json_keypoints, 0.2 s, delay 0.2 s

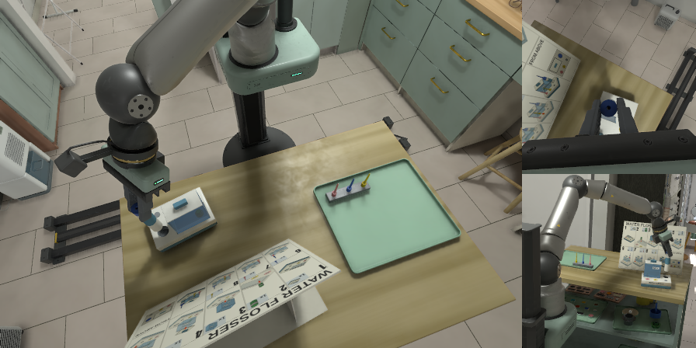R 558 -370 157, 25 -35 -90, -82 -57 -1, 22. Base. Camera 821 -197 605, -50 12 -86, 31 95 -5
{"arm": {"points": [528.4, -327.7, 264.7, 575.9, -358.0, 156.7, 541.1, -382.0, 156.4]}, "base": [0.0, 0.0, 0.000]}

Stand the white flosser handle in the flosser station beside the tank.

{"arm": {"points": [528.9, -327.0, 245.4, 574.5, -358.7, 137.3, 543.8, -379.9, 137.1]}, "base": [0.1, -0.1, 0.000]}
